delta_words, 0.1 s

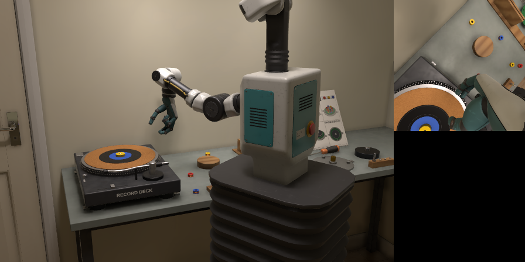R -176 508 1747, -64 69 -34, 64 72 26, 48, tips 14 16 124, 24 78 126, 7 79 126, -10 40 66, -22 39 59. Base. Camera 716, 0 29 96, 100 1 0

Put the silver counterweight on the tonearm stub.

R right 44 up 5 away 37 tipaway 4 ccw 7 tipright 2 open 1t500500500i500501499m500500500r500500500l500500499 B500500500
